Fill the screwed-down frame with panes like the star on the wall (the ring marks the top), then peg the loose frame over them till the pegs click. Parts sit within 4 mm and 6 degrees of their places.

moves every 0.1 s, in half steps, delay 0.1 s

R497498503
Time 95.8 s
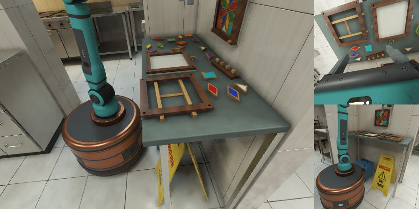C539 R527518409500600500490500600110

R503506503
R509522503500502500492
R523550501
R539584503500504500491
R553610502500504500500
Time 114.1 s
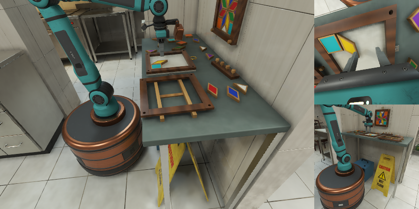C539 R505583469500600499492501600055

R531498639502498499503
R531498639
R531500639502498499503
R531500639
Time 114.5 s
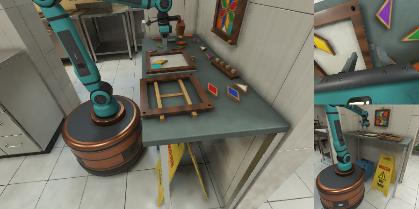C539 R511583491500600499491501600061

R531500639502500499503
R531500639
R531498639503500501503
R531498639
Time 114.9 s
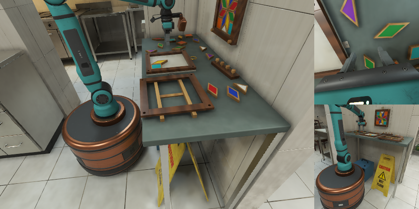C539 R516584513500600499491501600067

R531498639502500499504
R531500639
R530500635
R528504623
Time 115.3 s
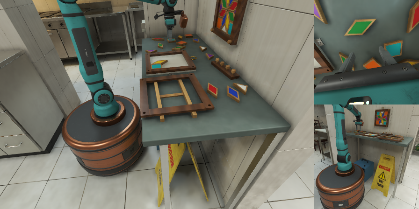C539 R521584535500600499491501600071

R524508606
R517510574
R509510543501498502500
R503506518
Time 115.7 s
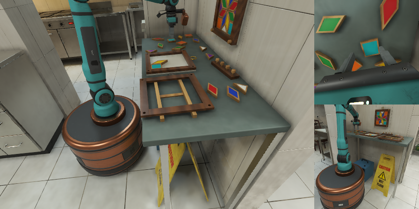C539 R525585551500600499491501600071

R499502504
R498500501502500499500
hold
hold
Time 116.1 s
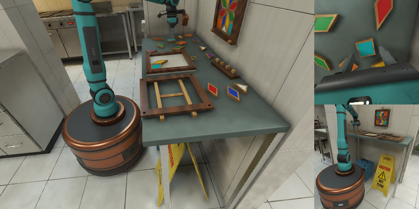C539 R525586553500600500490500599071

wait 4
R499496496
hold
hold
R499498496
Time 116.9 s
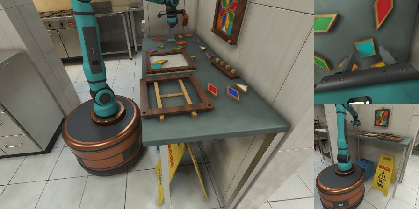C539 R525586552500600500490500600071

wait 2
R499504496
R499510496
R498518494500498500500
R496522495
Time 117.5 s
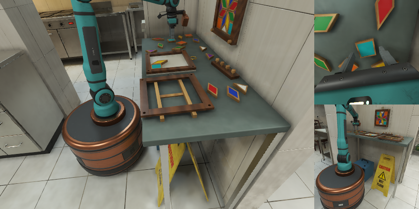C539 R525588552500600500490500599071

R496522495
R497520497
R499514498
hold
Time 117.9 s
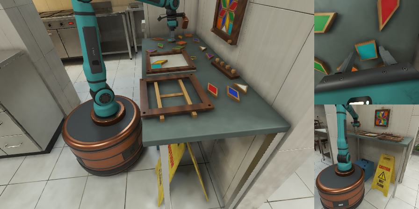C539 R525591552500600500489500599071

hold
hold
R497498499500500500460
R497498499500500500460
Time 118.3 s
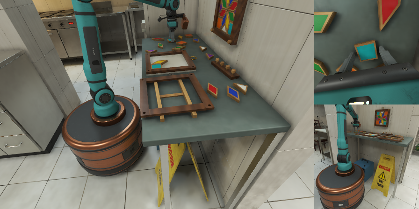C539 R525592552500600500489500599059

R497498499500500500460
R499498498500500500490
R499492498500500500490
R499480498500500500490
R498462494
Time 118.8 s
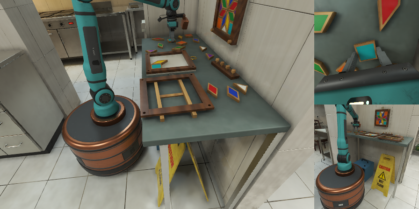C539 R525591552500600500489500599056

R498442486
R499438465
R500448433
R502464399
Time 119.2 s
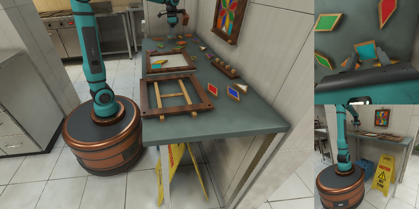C539 R525584549500600500489500599056

R504482371500502500500
R505490356
R506494350
R505498348497502499500
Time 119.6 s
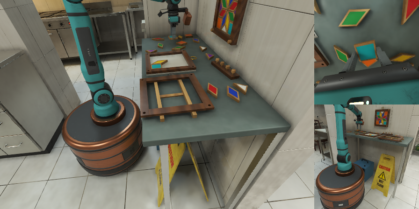C539 R526581527499600501490499600056

R505498348
R505498348497502499500
R505496348
R504498346
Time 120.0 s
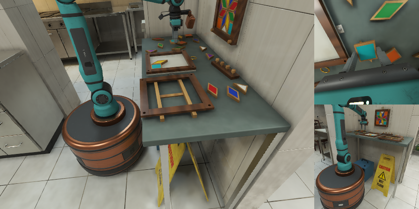C539 R527581506500600500491500600056

R505498348500502500500
R504502358
R504510379
R502516413
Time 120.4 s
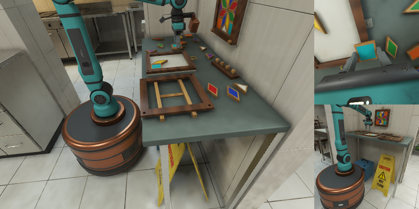C539 R528581480500600501492499600056

R500520448
R501516475
hold
R499502498
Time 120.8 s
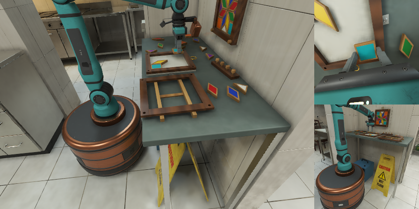C539 R529584473500600500492500600056

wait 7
R499498503
hold
hold
hold
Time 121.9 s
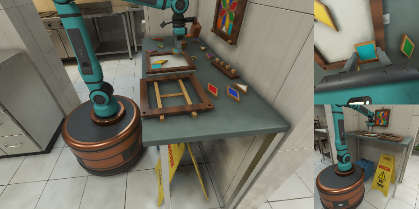C539 R529584474500600500492500600056

hold
R496502501500502500500
R497506503
R497512503
R499514503
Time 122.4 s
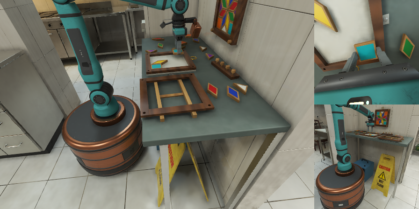C539 R528585474500600500493500600056

R501516502
R501514502
R501510502
R499506503499500498510
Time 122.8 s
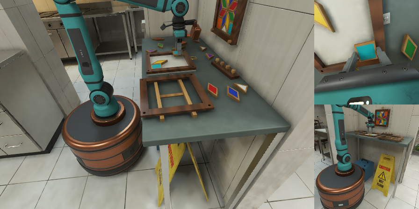C539 R529588474500600500493500600056

R498502501499500498504
hold
hold
R500496500
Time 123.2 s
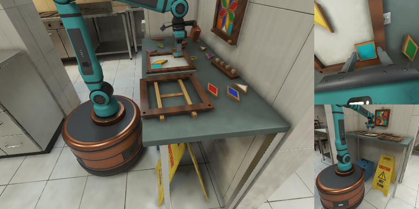C539 R529589474500600500493500600060

R499488503
R500480508500498500500
R504472528500492500503
R510470553500486500504
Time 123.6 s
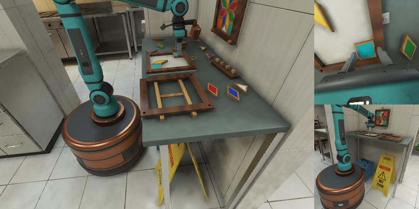C539 R529586476500600500492500600063

R516476585500478500500
R522484611500470500500
R525494626500466500500
R527498634500464500505
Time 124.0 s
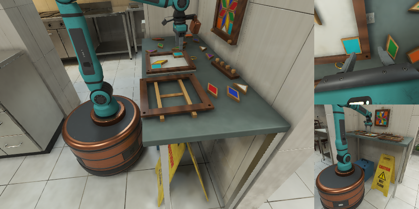C539 R532583491500600500478501597064

R528498636500464500500
R528498636500464500500
R528498636500462500500
R527500634503464501504
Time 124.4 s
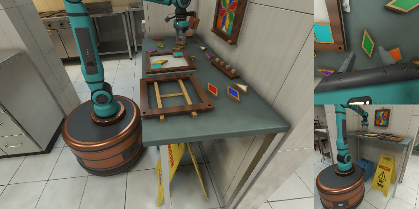C539 R537583512500600499459501591069

R525504622503466501500
R522508604503472501500
R514512573502480499500
R507510544502488499500
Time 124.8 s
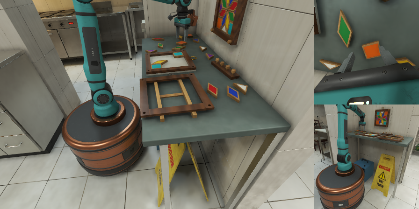C539 R541585530500600499444501583073

R502506518
hold
hold
hold
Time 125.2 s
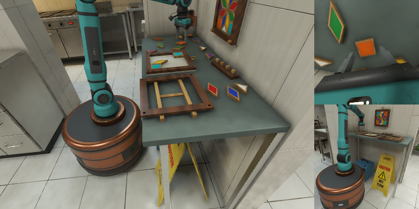C539 R542586533500600500442500581073

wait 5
R499498496
hold
hold
hold
hold
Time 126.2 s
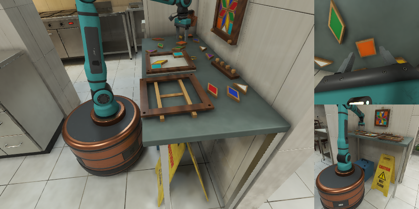C539 R542586532500600500442500582073

R497504499
R497512497
R497520497500498500500
R499522496
R499522498
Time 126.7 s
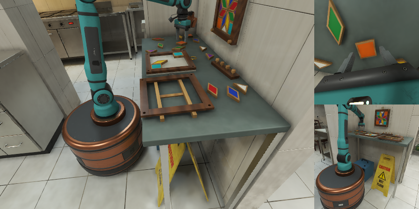C539 R542589532500600500442500581073

R499518498
R497514499
hold
hold
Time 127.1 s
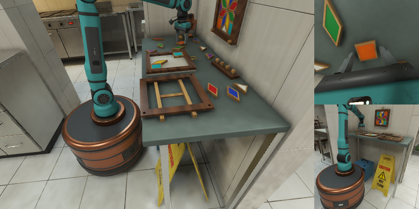C539 R542592532500600500441500581073

hold
R499498498500500500460
R499498498500500500460
R499498498500500500460
R499498498500500500460
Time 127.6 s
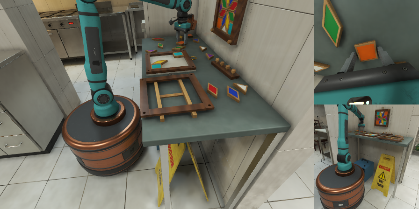C539 R542592532500600500441500581056

R497496499500500500490
R497486499500500500490
R497474499500500500490
R494452494500502500500
R487440485500504500500
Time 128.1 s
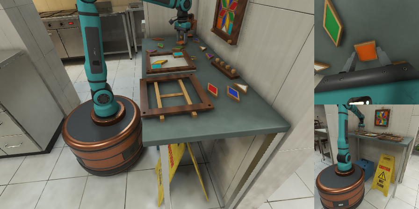C539 R542590532500600500441500581056

R469440461500510500500
R451454436499516498500
R430472409500522500500
R418486391500528500500
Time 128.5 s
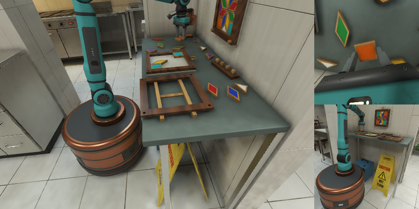C539 R537582526500600500446500584056

R409494384500530500500
R408496380500530500500
R406498380500530500500
R406498380498530501500
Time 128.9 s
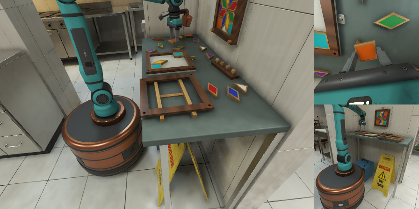C539 R523581508500600500460500592056

R406498380498530501500
R407498382498530501500
R407498382498530501500
R410500386498530501500
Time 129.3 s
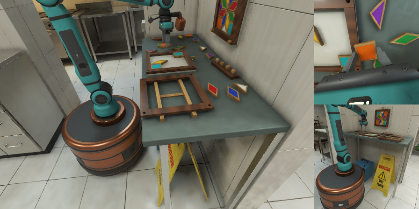C539 R508581489500600500476500597056

R420506399498526501500
R435512418498522501500
R458518446
R477516472
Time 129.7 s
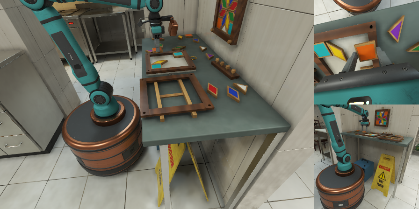C539 R496582473500600500490500600056

R490512488
hold
hold
hold
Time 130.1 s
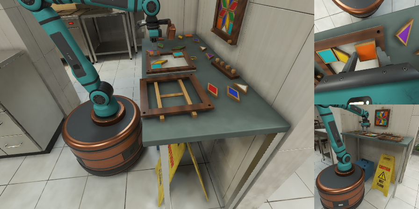C539 R494584471500600500492500600056

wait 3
R498502501
R498506501
R498512501
R498514501
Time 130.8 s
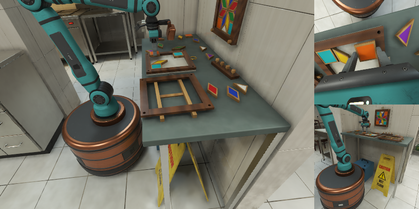C539 R494585471500600500492500600056

R496516501
R495514504
R495510504
R496506501499500498510
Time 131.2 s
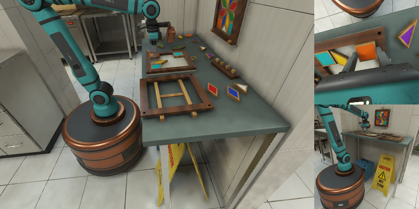C539 R494588472500600500492500600056

R498502501499500498504
hold
hold
R498496501
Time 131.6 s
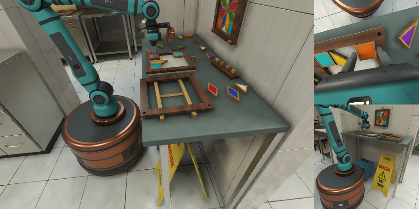C539 R494588472500600499492501600060

R496488501
R496480508500502500500
R491472530500504500500
R486470557502508499497
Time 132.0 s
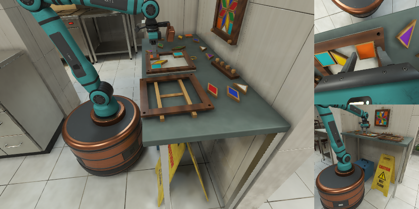C539 R493586473500600499493501600060

R478476591502512499500
R473486615502514499500
R472498620500516500500
R473506609500514500500
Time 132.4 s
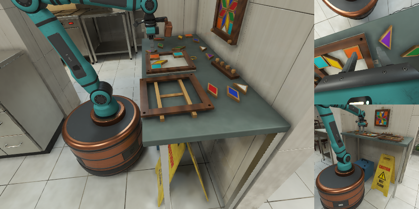C539 R490583489501600499500501600057

R480512577503510501500
R487512546503506501500
R494508521
R497504509
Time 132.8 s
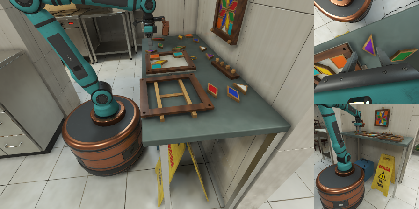C539 R488585499500600499504501600057

hold
hold
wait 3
R497506499
R497512499
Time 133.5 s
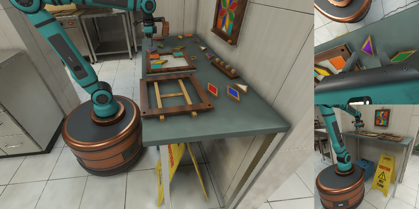C539 R488586499500600500505500600057

R497520499
R498524501500498500500
R498524501
R498522501
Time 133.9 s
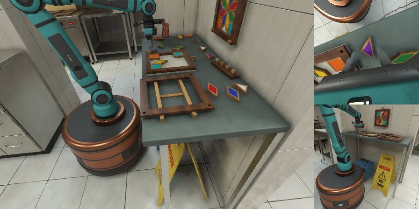C539 R488589499500600500504500600057

hold
R500508500
hold
hold
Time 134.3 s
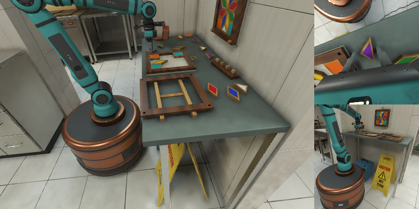C539 R488592499500600500504500600057

R497498499
R497498499500500500460
R497498499500500500460
R498498501500500500460
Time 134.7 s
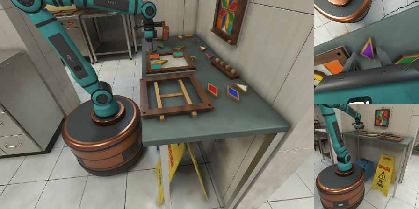C539 R488592499500600500504500600043

R498498501499500498490
R498492501499500498490
R497482499500500500490
R499466498
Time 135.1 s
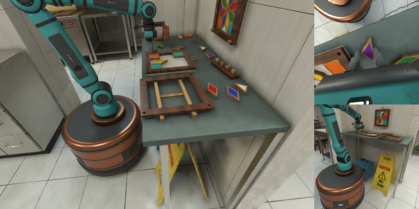C539 R488591499500600500504500600039

R501448496
R512442486500498500500
R529448466500496500500
R552462444500492500500
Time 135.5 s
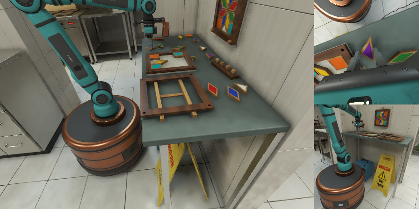C539 R489584498500600500503500600039

R570480424500490500500
R582490414499488498500
R586498406499488498500
R580502412497490499500
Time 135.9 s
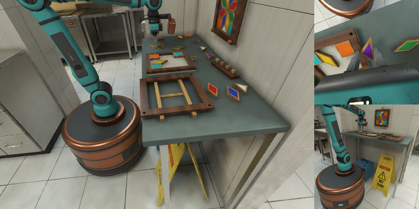C539 R500581487500600501498499600039

R567510427498492501500
R547516448498494501500
R527518471
R510514486499498498500
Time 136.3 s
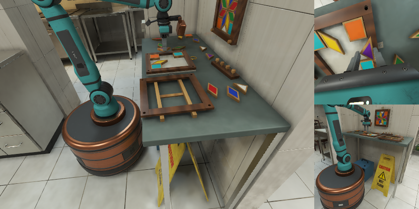C539 R510583475499600500493500600039

R503508495
hold
hold
hold
